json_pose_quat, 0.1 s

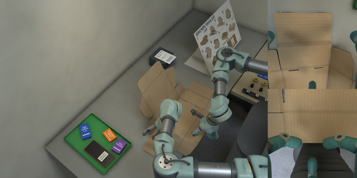R 369 49 48, 23 0 -97, -49 -87 -11, 41, tips 0 -29 132, 24 15 132, -25 15 132. L 519 191 73, 14 10 -98, 85 49 17, 142, tips 0 82 147, 71 -41 146, -71 -41 147. Base. Camera 189 717 1208, 42 -47 -77, -80 -59 -8
{"right": {"position": [0.369, 0.049, 0.048], "rotation": [0.030, -0.960, 0.257, -0.110], "gripper": 0.041, "thumb": [0.000, -0.029, 0.132], "index": [0.024, 0.015, 0.132], "middle": [-0.025, 0.015, 0.132]}, "left": {"position": [0.519, 0.191, 0.073], "rotation": [0.038, 0.499, 0.862, 0.078], "gripper": 0.142, "thumb": [0.000, 0.082, 0.147], "index": [0.071, -0.041, 0.146], "middle": [-0.071, -0.041, 0.147]}, "base": [0.000, 0.000, 0.000]}

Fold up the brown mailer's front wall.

{"right": {"position": [0.372, 0.052, 0.030], "rotation": [0.040, -0.953, 0.260, -0.148], "index": [0.025, 0.015, 0.132], "middle": [-0.025, 0.015, 0.133]}, "left": {"position": [0.521, 0.190, 0.050], "middle": [-0.071, -0.040, 0.146]}}
